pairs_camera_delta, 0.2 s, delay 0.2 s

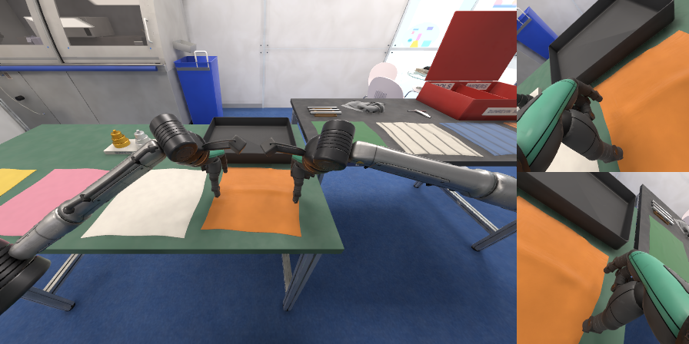R 100 35 480, -6 75 66, 7 -65 75, 58, tips 15 -3 125, 15 96 126, 6 44 74, -10 40 66, -21 39 60. L -106 22 491, 6 76 65, -7 66 -75, 56, tips 15 2 124, 15 -95 126, 6 -43 74, -10 -40 66, -21 -39 60. Base. Head 0 28. Camera 394, 0 -75 -66

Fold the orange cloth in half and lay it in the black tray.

R: position x=-1 y=+7 z=+4 rotation rx=+0.5 ry=+0.0 rz=+0.0 grip=-26 thumb thumb_x=+0 thumb_y=+20 thumb_z=+0 index index_x=+0 index_y=-18 index_z=-1 middle middle_x=+0 middle_y=+0 middle_z=+0 ring ring_x=+0 ring_y=+0 ring_z=+0 little little_x=-1 little_y=-1 little_z=+1 | L: position x=-1 y=+7 z=+3 rotation rx=+0.5 ry=+0.0 rz=+0.0 grip=-28 thumb thumb_x=+0 thumb_y=-22 thumb_z=+0 index index_x=+0 index_y=+16 index_z=-1 middle middle_x=+1 middle_y=+0 middle_z=+0 ring ring_x=+0 ring_y=+0 ring_z=+0 little little_x=+1 little_y=+0 little_z=+0 | base forward=+0 left=+0 turn_left=+0.0
